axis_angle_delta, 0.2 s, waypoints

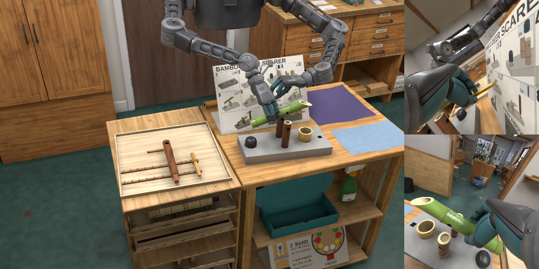R 682 75 910, 3 30 -95, 99 9 6, 29, tips 14 25 124, 21 69 125, 4 69 125, -13 70 122. L 523 123 896, 2 -59 -81, -6 81 -59, 5, tips 15 -37 124, 24 -56 126, 6 -57 126, -10 -43 56. Base. Camera 1985 -346 1786, -81 9 -58, 12 99 -2

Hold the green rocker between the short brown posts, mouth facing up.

right position: 0.0 -0.1 0.0; rotation: 0.37 0.27 -0.89 0.6; gripper: 1.4; thumb: 0.2 3.4 -1.3; index: -0.1 -1.9 -0.6; middle: 0.0 -1.1 -0.3; ring: 0.0 -0.5 -0.1
left position: 0.2 0.0 -0.3; rotation: -0.04 -0.80 0.59 0.4; gripper: 0.0; thumb: 0.3 -1.5 -0.5; index: -0.2 0.8 -0.3; middle: -0.1 0.7 -0.3; ring: 0.0 0.0 0.0
base: 0.0 0.0 0.0
